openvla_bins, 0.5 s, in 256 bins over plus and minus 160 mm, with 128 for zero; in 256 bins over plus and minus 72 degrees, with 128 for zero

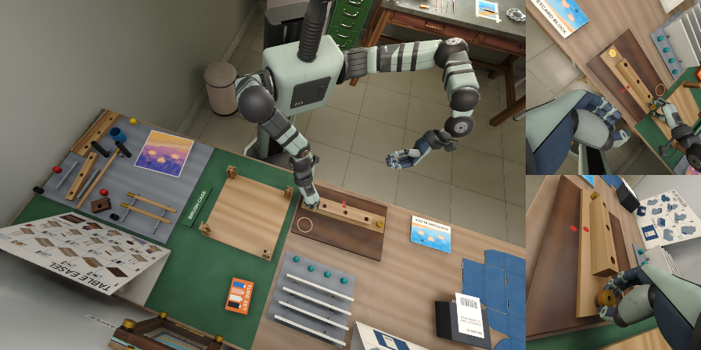R 175 99 970, -4 41 91, 51 79 -34, 19, tips 11 23 104, 20 55 106, 5 55 105, -8 34 53. L 423 -50 829, -97 11 21, -23 -67 -70, 20, tips 12 -23 105, 18 -55 105, 3 -55 105, -10 -56 102. Base. Camera 962, 3 -42 -91

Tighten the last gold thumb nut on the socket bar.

128 127 127 124 167 211 12 129 129 128 128 126 128 128 126 127 128 128 126 129 128 128 128 128 128 61 128 128 128 128 128 128 128 128 128 128 128 128 128 128 128
